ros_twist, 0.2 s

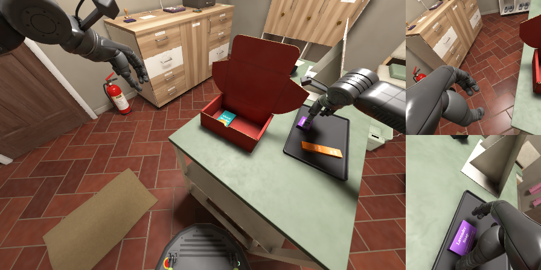R 573 -439 48, 0 0 -100, 75 -66 0, 94, tips 15 -8 124, 24 101 125, 7 102 125, -10 40 66, -21 39 60. L 548 193 219, 1 -26 -96, -100 -1 -1, 31, tips 15 -23 125, 24 -70 125, 6 -70 126, -10 -41 66, -21 -39 59. Base. Head 0 41. Camera 168 0 443, 62 0 -78, 1 -100 0

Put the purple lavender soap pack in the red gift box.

right_twist: {linear: {x: -0.002, y: 0.001, z: -0.080}, angular: {x: 0.00, y: 0.00, z: 0.00}}
right_gripper: {position: 0.094}
right_thumb: {thumb_x: 0.000, thumb_y: 0.000, thumb_z: 0.000}
right_index: {index_x: 0.000, index_y: 0.000, index_z: 0.000}
right_middle: {middle_x: 0.000, middle_y: 0.000, middle_z: 0.000}
right_ring: {ring_x: 0.000, ring_y: 0.000, ring_z: 0.000}
right_little: {little_x: 0.000, little_y: 0.000, little_z: 0.000}
left_twist: {linear: {x: 0.000, y: 0.000, z: 0.000}, angular: {x: 0.00, y: 0.00, z: 0.00}}
left_gripper: {position: 0.032}
left_thumb: {thumb_x: 0.000, thumb_y: 0.000, thumb_z: 0.000}
left_index: {index_x: 0.000, index_y: 0.000, index_z: 0.000}
left_middle: {middle_x: 0.000, middle_y: 0.000, middle_z: 0.000}
left_ring: {ring_x: 0.000, ring_y: 0.000, ring_z: 0.000}
left_little: {little_x: 0.000, little_y: 0.000, little_z: 0.000}
cmd_vel: {linear: {x: 0.000, y: 0.000}, angular: {z: 0.00}}
head: {pan: 0.00, tilt: 0.00}
